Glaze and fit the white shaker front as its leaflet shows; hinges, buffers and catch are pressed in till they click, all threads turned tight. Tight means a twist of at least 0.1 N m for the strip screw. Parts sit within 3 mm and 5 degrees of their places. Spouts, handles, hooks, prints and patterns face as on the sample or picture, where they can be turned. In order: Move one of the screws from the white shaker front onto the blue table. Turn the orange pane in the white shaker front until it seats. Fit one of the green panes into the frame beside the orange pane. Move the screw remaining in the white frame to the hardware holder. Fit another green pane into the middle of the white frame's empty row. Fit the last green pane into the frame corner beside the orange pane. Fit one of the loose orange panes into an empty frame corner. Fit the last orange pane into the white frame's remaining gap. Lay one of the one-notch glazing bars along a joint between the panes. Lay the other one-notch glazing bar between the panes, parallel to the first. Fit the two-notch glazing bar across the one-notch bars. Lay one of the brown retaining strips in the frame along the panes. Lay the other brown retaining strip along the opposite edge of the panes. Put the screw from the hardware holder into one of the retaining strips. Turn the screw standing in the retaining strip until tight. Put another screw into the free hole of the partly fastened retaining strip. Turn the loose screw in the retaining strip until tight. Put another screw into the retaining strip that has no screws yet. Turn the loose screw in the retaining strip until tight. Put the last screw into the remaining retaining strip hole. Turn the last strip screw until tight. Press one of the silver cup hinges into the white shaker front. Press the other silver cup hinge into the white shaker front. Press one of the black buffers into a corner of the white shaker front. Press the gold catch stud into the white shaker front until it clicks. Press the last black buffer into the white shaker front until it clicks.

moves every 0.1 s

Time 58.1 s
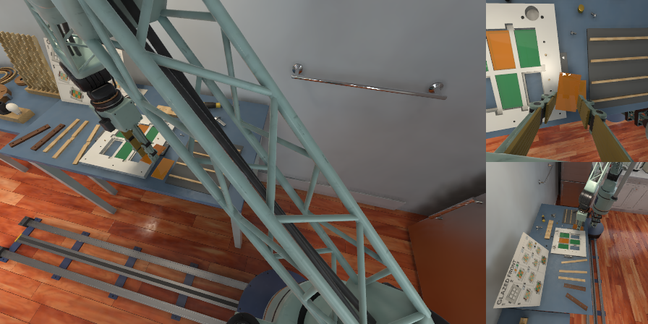C556 R402662372513599492589485457055e458502319

R451502519503483503500
R462505515503487503500
R474509510503492502500
R488514506502496502500
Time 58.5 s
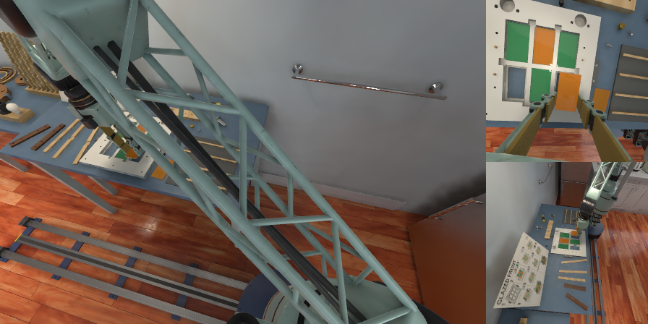C556 R385664378513599497596486475055e449513320

R496516502
R501511500
hold
hold
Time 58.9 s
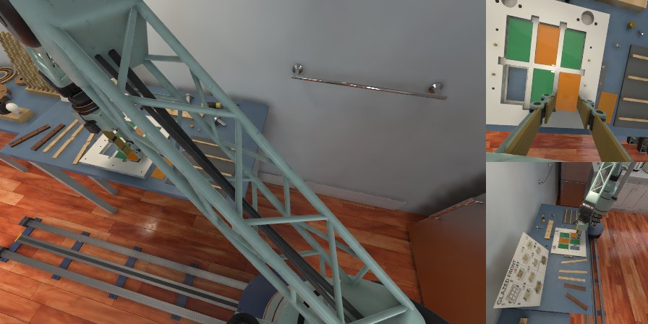C556 R385668379512599498596488476055e448514320

hold
R500503501498500500500
R500506501497500501500
R500508501
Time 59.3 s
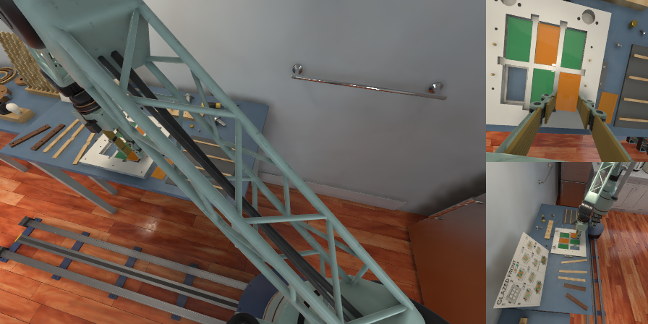C556 R384669379511599495596488476055e448516321

R500506500
hold
hold
hold
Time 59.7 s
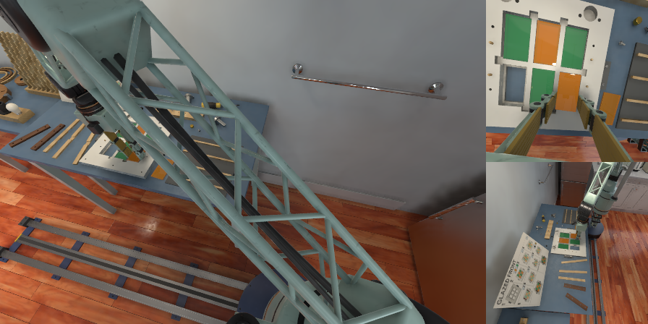C556 R384671379511599495596488476055e448517322

R501500501500501500500
hold
hold
hold
R500500500500500500517
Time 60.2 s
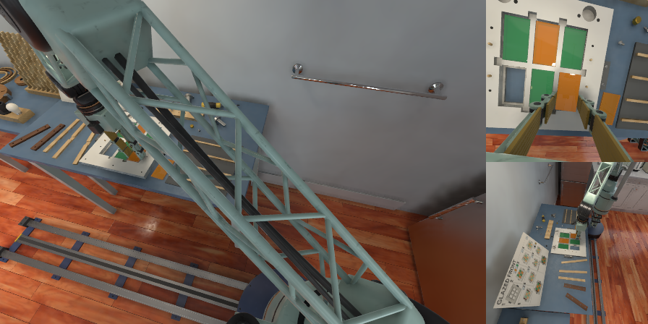C556 R385671379511599495596488475055e448517322

hold
hold
hold
R500499500
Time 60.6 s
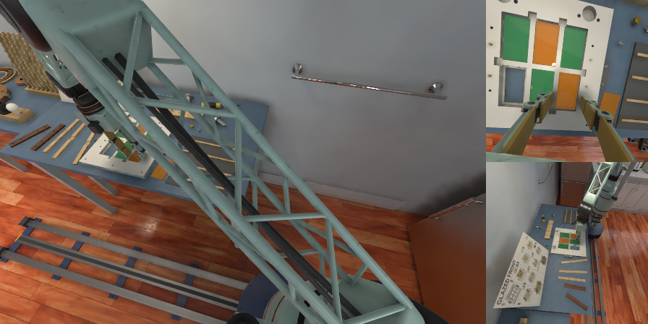C556 R385671379511599495596488475073e448517322

R500494500
R500489500
R500487500
R500489500
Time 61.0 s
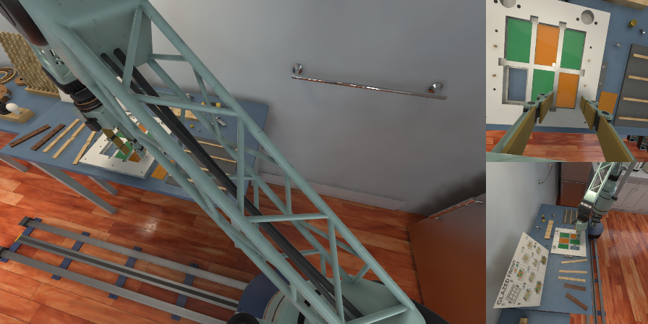C556 R384668379510599495596489475073e449515322

R500494500
hold
hold
R503497498500496500540
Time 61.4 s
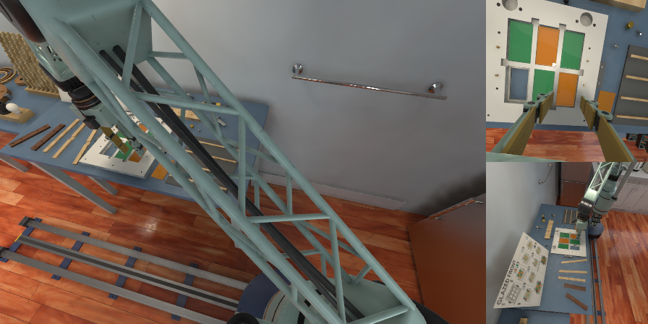C556 R385665379511599495596488475073e450514321

R507495497500491501540
R513495494501483501540
R518498493501476502538
R521499490500471502500
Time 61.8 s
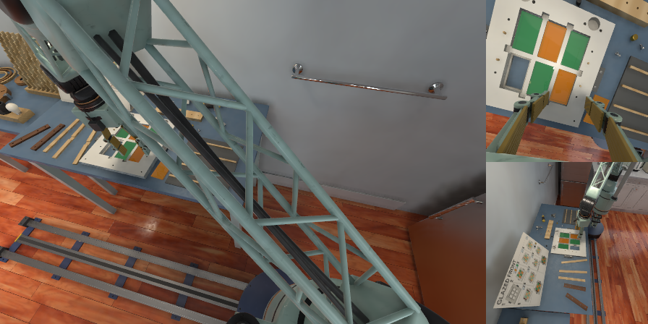C556 R390664377509600498600491499104e453507319

R523499490500468502500
R524500489500468502500
R524499489499468502500
R524499489499467501500
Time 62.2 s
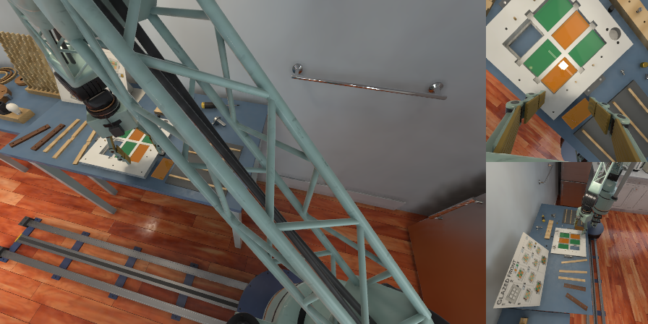C556 R399664373506600502591494541114e460497315

R524500489499467501500
R523500489498468501500
R523500490497469501500
R521499490497472501500
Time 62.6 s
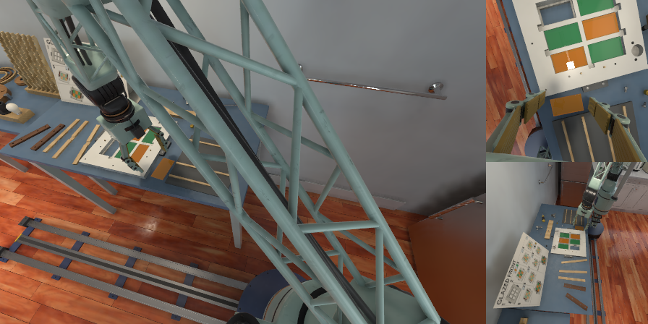C556 R409664368501600503560497580114e466490314

R519500491498475501500
R512506494498483500500
R506510497499492499500
R502508500499497499500
